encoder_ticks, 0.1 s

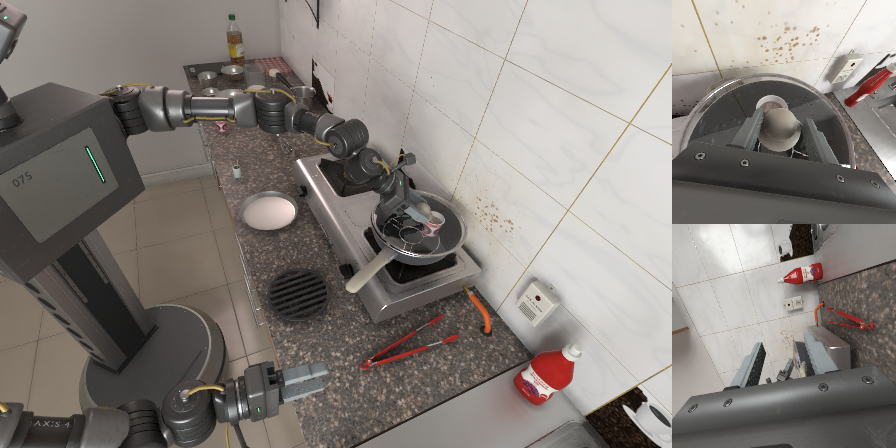R joints 96 27 -137 78 36 -13 -166, 777 -121 245, 77 64 -6, -4 -6 -100, 55. L joints 92 30 -90 52 -42 -29 -66, 859 388 249, 80 21 -57, 26 -97 0, 54. Torso joints 729. Camera 862 -353 866, -22 68 -70, 93 36 6
3139,2354,488,2937,2455,1896,156,55,3091,2390,1022,2639,1565,1717,1292,54,729

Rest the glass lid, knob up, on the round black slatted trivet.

3137,2352,489,2933,2454,1898,159,55,3087,2386,1020,2627,1568,1725,1288,54,728
